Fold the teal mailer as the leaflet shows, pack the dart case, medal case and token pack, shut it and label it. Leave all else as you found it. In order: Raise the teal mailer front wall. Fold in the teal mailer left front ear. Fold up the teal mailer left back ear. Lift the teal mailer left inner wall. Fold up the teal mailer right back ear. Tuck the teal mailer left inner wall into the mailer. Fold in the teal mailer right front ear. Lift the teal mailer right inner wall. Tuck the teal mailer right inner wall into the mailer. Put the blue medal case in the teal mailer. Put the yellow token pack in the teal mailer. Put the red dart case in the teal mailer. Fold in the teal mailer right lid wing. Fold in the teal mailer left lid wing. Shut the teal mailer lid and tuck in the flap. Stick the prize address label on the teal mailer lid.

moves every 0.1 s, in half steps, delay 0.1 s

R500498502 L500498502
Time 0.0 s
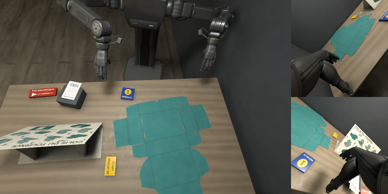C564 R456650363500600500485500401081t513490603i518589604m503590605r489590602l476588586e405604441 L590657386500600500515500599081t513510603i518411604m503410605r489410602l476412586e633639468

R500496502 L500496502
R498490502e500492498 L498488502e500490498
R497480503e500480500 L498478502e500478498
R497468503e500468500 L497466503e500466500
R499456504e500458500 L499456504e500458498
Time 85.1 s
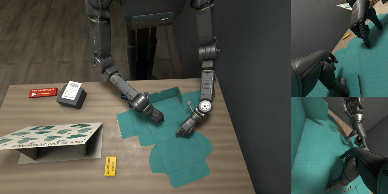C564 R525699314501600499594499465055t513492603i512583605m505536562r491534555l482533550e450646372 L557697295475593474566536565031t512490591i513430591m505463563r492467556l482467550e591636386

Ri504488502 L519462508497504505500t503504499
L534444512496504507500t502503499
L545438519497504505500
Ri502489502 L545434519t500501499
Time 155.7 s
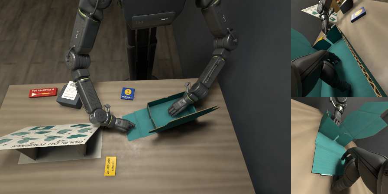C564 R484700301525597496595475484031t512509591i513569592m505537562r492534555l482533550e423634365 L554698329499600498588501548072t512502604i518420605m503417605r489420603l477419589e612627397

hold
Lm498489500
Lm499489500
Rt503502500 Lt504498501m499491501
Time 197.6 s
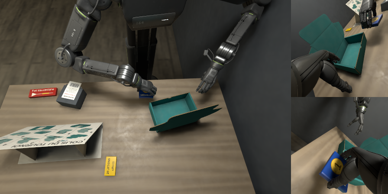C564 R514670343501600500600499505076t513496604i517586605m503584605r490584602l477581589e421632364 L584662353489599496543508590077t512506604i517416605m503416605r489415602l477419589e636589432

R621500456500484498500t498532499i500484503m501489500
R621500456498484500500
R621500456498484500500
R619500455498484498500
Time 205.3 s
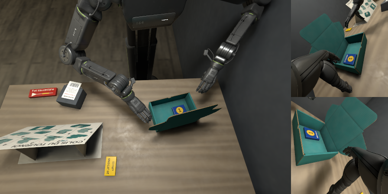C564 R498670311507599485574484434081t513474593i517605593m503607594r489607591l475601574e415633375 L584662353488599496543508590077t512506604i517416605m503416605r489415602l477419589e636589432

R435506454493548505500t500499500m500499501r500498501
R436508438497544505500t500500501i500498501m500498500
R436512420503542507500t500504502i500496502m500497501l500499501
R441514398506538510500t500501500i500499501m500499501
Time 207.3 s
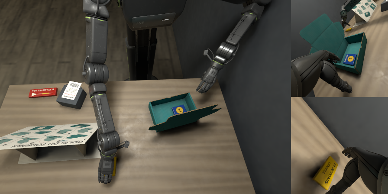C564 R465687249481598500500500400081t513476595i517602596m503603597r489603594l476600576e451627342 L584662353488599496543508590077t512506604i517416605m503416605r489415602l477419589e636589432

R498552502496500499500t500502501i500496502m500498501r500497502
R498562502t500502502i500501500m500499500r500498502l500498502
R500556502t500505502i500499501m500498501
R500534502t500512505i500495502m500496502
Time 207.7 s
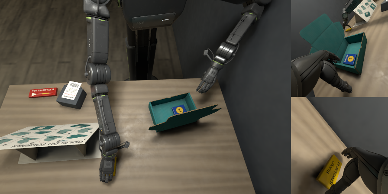C564 R465696248481598499500499400081t513479598i517600598m503601598r490600596l477597579e456625340 L584662353488599496543508590077t512506604i517416605m503416605r489415602l477419589e636589432

Rt500501500i500498501m500498502
Rt500502501i500498501m500501500
Rt500506502i500496502m500499500r500495503l500496503
Rt500514504i500492503m500497500l500495504
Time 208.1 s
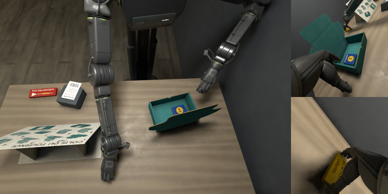C564 R465699248481598499500499400081t513486600i517596600m503599599r490598597l476596580e458624339 L584662353488599496543508590077t512506604i517416605m503416605r489415602l477419589e637589432

Rt500496498i500501500m500499501r500498501l500499501
Rt500491497i500500501m500498503r500495503l500496503
Ri500505498r500495503l500494504
Rm500496503l500492505
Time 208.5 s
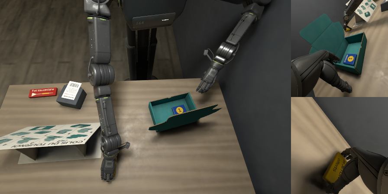C564 R465699248481598499500499400081t512484600i517594601m503597601r490594600l476592583e458624339 L584662353488599496543508590077t512506604i517416605m503416605r489415602l477419589e636589432

Rm500495503r500494501
Rm500494503r500499500l500498501
Rm500494502
Rm500494501l500501500
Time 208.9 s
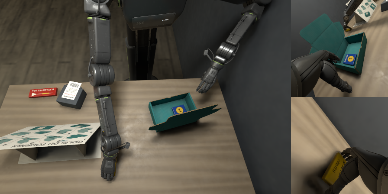C564 R465699248481598499500499400081t512481599i517597599m503591605r490589602l476585587e458624339 L584662353488599496543508590077t512506604i517416605m503416605r489415602l477419589e636589432

Rm500495500
Rt500504501i500499500m500499500r500499500l500504498
Rt500512504i500495502m500498501l500502499
Rt500520506i500491504m500496501r500497501l500499500
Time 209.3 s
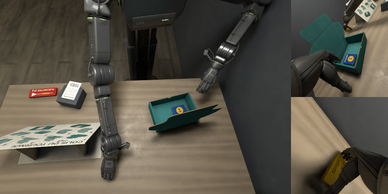C564 R465699248481598499500499400081t512483599i517597599m503587605r490590602l476588586e458624339 L584662353488599496543508590077t512506604i517416605m503416605r489415602l477419589e636589432

Rt500521505i500490504m500494501r500496501l500499501
Rm500493500
Rt501516503i500495502m500489501l500502499
Ri500495502r500496501
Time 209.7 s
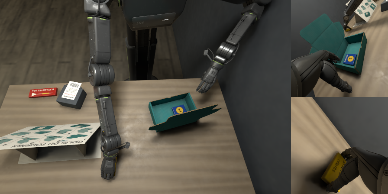C564 R465699248481598499500499400081t512490603i517589603m503587605r489587603l477587586e458624339 L584662353488599496543508590077t512506604i517416605m503416605r489415602l477419589e636589432

Rt500516503l501500500
Rm501489500l500499501
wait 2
R497474503
R497444503
R497410503
R497396503
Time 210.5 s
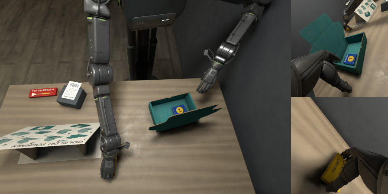C564 R465694248481598499500499400081t513490603i517589603m503587605r489587603l476587586e452627342 L584662352488599496543508590077t512506604i517416605m503416605r489415602l477419589e637589432

R499418504
R500454502
Rt498517502i500495501
hold
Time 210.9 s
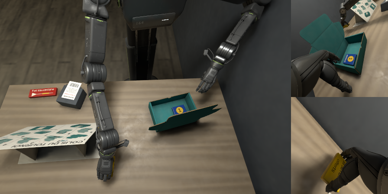C564 R465681249481598499500499400081t513490603i517589603m503587605r489587603l476587586e448628343 L584662353488599496543508590077t512506604i517416605m503416605r489415602l477419589e636589432

hold
R517478535498490502500t497515502i500494502m500487501r501496501
R533458571496480501500e445532551
R544452604494472499500
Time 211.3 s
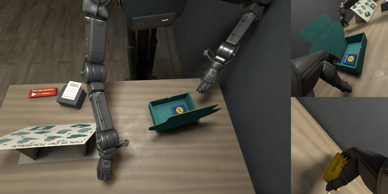C564 R467680251481598498503498400081t513491603i517590603m503588605r490588602l476587586e444630347 L584662352488599496543508590077t512506604i517416605m503416605r489415602l477419589e637589432

R542462620495470495500
R541476626495470495500t496514502m501487501
R538482628497472493500
R538484628497472493500
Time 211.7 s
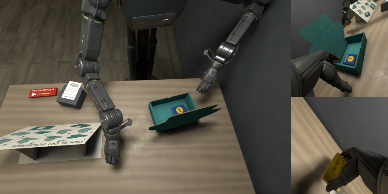C564 R474674271484598490520494402081t513491603i518589603m503588605r490588602l476587586e432636361 L584662353488599496543508590077t512506604i517416605m503416605r489415602l477419589e636589432

R538484628497472493500
R541486624495470493500
R545486619495470495500
R556488607497474495500
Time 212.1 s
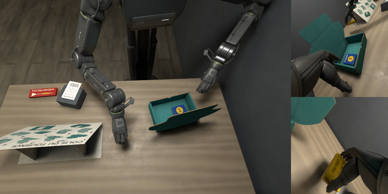C564 R482671294490598484538489408081t512490603i518589603m503588605r490588602l476587586e423638374 L584662353488599496543508590077t512506604i517416605m503416605r489415602l477419589e636589432

R571490594499476496500
R588494573503482495500
R604496559505486497500
R615498545505488497500e577530487
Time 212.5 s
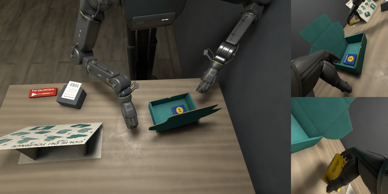C564 R494670307494598484548489413081t512490603i518589603m503588605r490588602l476587586e427642379 L584662353489599496543508590077t512506604i517416605m503416605r489415602l477419589e636589432

R623498538505490497500t499514502r500496501e588528481
R623498534503490497500
R624498532503490497500
R624498532503490497500
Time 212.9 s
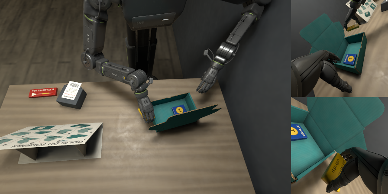C564 R515670314496599486553490416081t512490603i518589603m503588605r490588602l476587586e443646376 L584662353488599496543508590077t512506604i517416605m503416605r489415602l477419589e636589432

R622500530505490497500
R603516526504494499500
R578540520506496501500
R543568510506502501500
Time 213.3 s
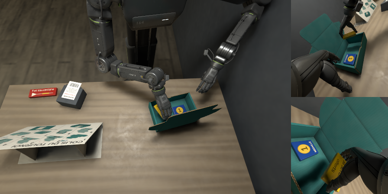C564 R536672318497599488557492418081t513490603i518589603m503588605r490588602l476587586e459648375 L584662353488599496543508590077t512506604i517416605m503416605r489415602l477419589e636589432

R518588502508506502500
R502602500507508504500
R496602499507508504500
R496588499e510500502
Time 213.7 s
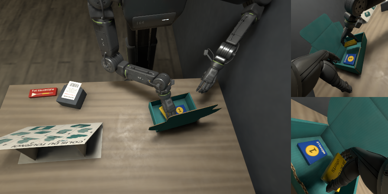C564 R540687319494600493554497416081t513490603i518589603m503588605r490588602l476587586e463648377 L584662353488599496543508590077t512506604i517416605m503416605r489415602l477419589e636589432

R496566499
R496538501500502500500
hold
hold
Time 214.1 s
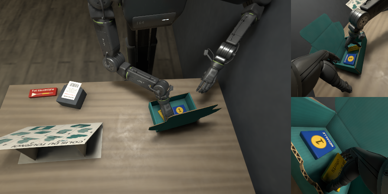C564 R540698319493600494553499415081t513490603i518589603m503588605r490588602l476587586e464648377 L584662353488599496543508590077t512506604i517416605m503416605r489415602l477419589e636589432

R496502501
hold
Rt499509502i499496501m500490501
Rt500503501i500499501m500496501r500499500
Rt500499500i500501500m500501500r500501500l500501500
Ri500501499m500502500r500502500l500502499
Rt500499500i500502498m500502499r500502499l500502498
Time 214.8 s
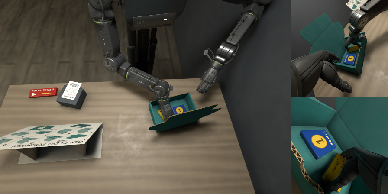C564 R540698319493600495552499415081t512488603i518590603m503589606r490589602l476587586e464648377 L584662353488599496543508590077t512506604i517416605m503416605r489415602l477419589e636589432

Ri500502498m500502499r500503499
Rt500496499i500507496m500505497r500506497l500505496
Rt500492496i500510495m500508496r500508496l499509493
Rt500493496i500507496m500506496r500505497l499508494
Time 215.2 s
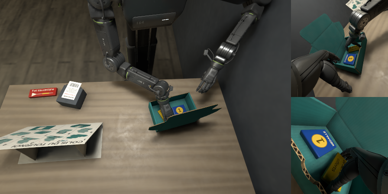C564 R540698319493600494552499415081t512485602i518595600m503593603r490594600l477589585e464648377 L584662353488599496543508590077t512506604i517416605m503416605r489415602l477419589e636589432

Ri500503499m500503498r500503498
Rt500499499i500499501
Ri500497502
Rt500501500
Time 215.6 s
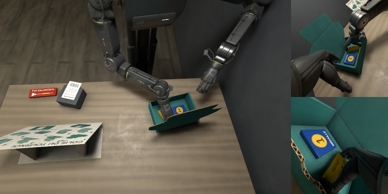C564 R540698319493600494552499415081t512480598i518598599m503598601r490598598l477594582e464648377 L584662353488599496543508590077t512506604i517416605m503416605r489415602l477419589e636589432

hold
R498494502
R498464502498498498500
R498432502
R495406503499498496500
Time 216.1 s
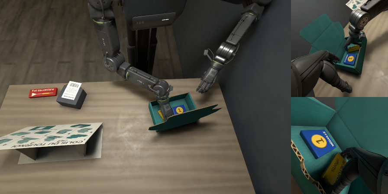C564 R540695319494600494553498415081t513481599i518597599m503598601r490598598l476594581e463648377 L584662353488599496543508590077t512506604i517416605m503416605r489415602l477419589e636589432

R491398504499496496500t500502501i500499501m500499501r500499501l500501500
R473398508496492489500t500504502
R452402514493488484500t500502501m500498501r500497501l500499501
R428412518490484479500t500503501i500498501r500498501e403494504
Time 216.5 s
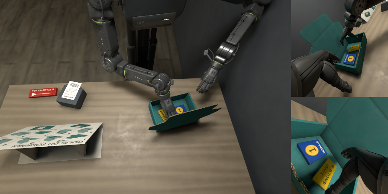C564 R537678319499600492555494417081t512483600i518597600m503597601r490597598l476594581e457648377 L584662353488599496543508590077t512506604i517416605m503416605r489415602l477419589e636589432

R412424519492484482500t500509503i500494502m500497501r500496502l500497502
R397442518494486488500t500502501i500496502m500497502
R388462515499490496500t500505502i500496502m500498501r500496502l500496503
R382474514502492500500t500496499i500501500m500499501r500498501l500498501
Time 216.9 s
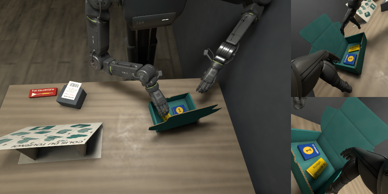C564 R523665322509599488561485422081t512488602i518592602m503594603r490593600l477591583e437645378 L584662353488599496543508590077t512506604i517416605m503416605r489415602l477419589e636589432

R384480512502492500500t500501501i500499501r500498501l500498502
R418486510t500510502i500495501m500496501
Rt500501501i500499501m500498501
Rt500505502i500498501
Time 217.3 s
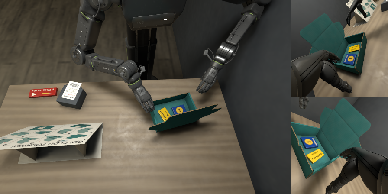C564 R505662324510599489564486425081t512493604i518589603m503591604r490591602l477589585e421639381 L584662353488599496543508590077t512506604i517416605m503416605r489415602l477419589e636589432

Rt500512502i500494502m500497501
Rt500497499i500500501m500499500
R498500502
Rm500501500 Le497510505
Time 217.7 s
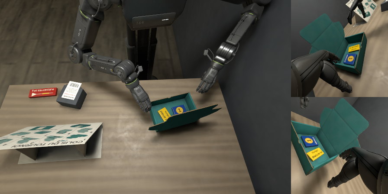C564 R505662324509599489564486425081t512493604i518589604m503590604r490591602l477589585e421639381 L584662353488599496543508590077t512506604i517416605m503416605r489415602l477419589e636589432

Le495516511
Le492528519
Le486538524
Le481548529
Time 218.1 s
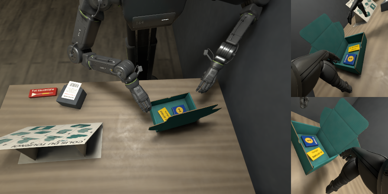C564 R505662324509599489564486425081t512488603i518590604m503591605r490591602l477589585e421639381 L584662353488599496543508590077t512506604i517416605m503416605r489415602l477419589e635593434

Le475558535
Le464572539
Le453586545
Le437600543
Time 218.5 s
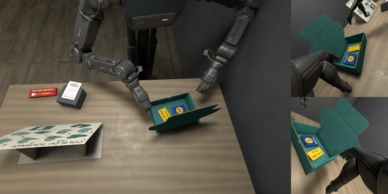C564 R505662324509599489564486425081t512488603i518590604m503591605r490591602l477589585e421639381 L584662353488599496543508590077t512506604i517416605m503416605r489415602l477419589e630605441

Le423610540
Le408614532
Le395614521
Le404596509
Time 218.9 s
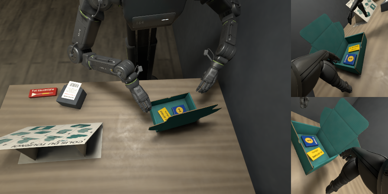C564 R505662324509599489564486425081t512488603i518590604m503591605r490591602l477589585e421639381 L584662353488599496543509590077t512506604i517416605m503416605r489415602l477419589e615624447

hold
hold
hold
hold
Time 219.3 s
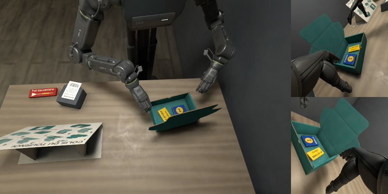C564 R505662324509599489564486425081t512488603i518590604m503591605r490591602l477589585e421639381 L584662353488599496543508590077t512506604i517416605m503416605r489415602l477419589e608631447

hold
hold
B499499495
B498497484
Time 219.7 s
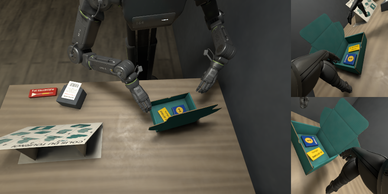C564 R505662324509599489564486425081t512488603i518590604m503591605r490591602l477589585e421639381 L584662353488599496543508590077t512506604i517416605m503416605r489415602l477419589e608631447

B497495470
B496493457
B494491446
B493489437
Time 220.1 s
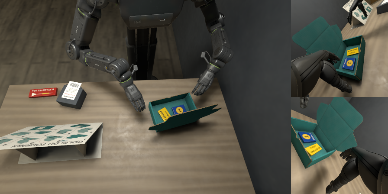C564 R492662325508599489557486419081t512488603i518590604m503591605r490591602l477589585e413639392 L574662346488599497551508585077t512506604i517416605m503416605r489415602l477419589e606631436

B492488429
B492487425
B492487423
B492487423
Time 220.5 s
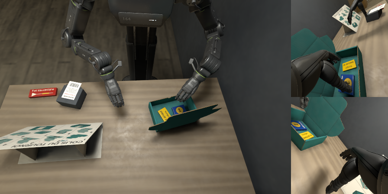C564 R462662334505599487536486408081t512488603i518590604m503591605r490591602l477589585e402639416 L546662335488599500570508571077t512506604i517416605m503416605r489415602l477419589e600631417

B492488426
B492488432
B493490441
B494492451
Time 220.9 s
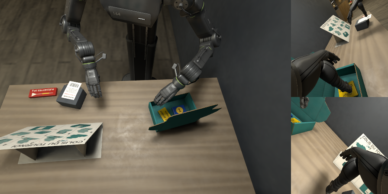C564 R439662347503599486516486402081t512488603i518590604m503591605r490591602l477589585e396639439 L521662331488599503583508555077t512506604i517416605m503416605r489415602l477419589e590631400

B496494463
B498495475
B499498489
hold
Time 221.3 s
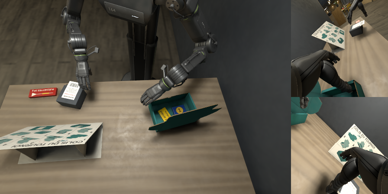C564 R430662354502599486509486401081t512488603i518590604m503591605r490591602l477589585e395639449 L511662331489599504587508549077t512506604i517416605m503416605r489415602l477419589e586631394

hold
hold
hold
hold
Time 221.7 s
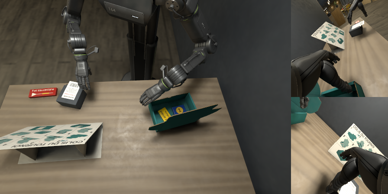C564 R431662353501599486509486401081t512488603i518590604m503591605r490591602l477589585e395639448 L512662331488599504587508549077t512506604i517416605m503416605r489415602l477419589e586631394

R456504502502500500500t501501500
R416508499504498501500t501501501i500499501m500499501r500499501l500499500
R384510498504498501500t500505501m500499500
R373510498504498501500t500501501l500499501
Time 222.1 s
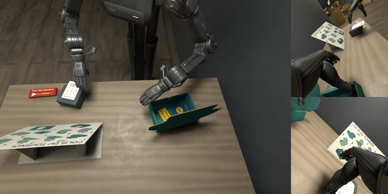C564 R422663353501599488510488401081t513489603i518590604m503590605r490591602l477588585e389634450 L512662331488599504587508549077t512506604i517416605m503416605r489415602l477419589e586631394

R373510500504500501500m500499500
R373510500506500501500r500499500
R375510500506500501500i500501500
R375510498506498501500t500501500m500499500r500499500
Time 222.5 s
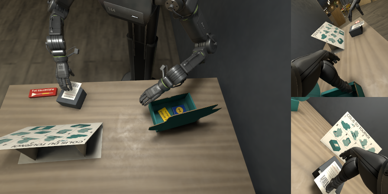C564 R400665353501600491510491401081t513490603i518588605m503589605r490590603l477587586e378623453 L511662331488599504587508549077t512506604i517416605m503416605r489415602l477419589e586631394

R375510498
R375510498504498501500i500499500m500499500r500499500
R375510500504500501500
R375510498506500501500m500499500r500499500l500499501
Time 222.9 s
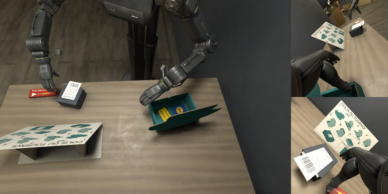C564 R378667352501600494512494401081t513491603i518587605m503588605r490588603l477587586e372616451 L511662331488599504587508549077t512506604i517416605m503416605r489415602l477419589e586631394

R375510498506500501500
R382514498506498501500
R400530500
R422550501
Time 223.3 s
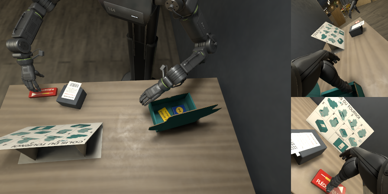C564 R357670352501600497512497401081t513491603i518587605m503588605r490588603l477586587e371614445 L511662331489599504587508549077t512506604i517416605m503416605r489415602l477419589e586631394

R452580501502500502500
R479596501
R496576501
R504542501
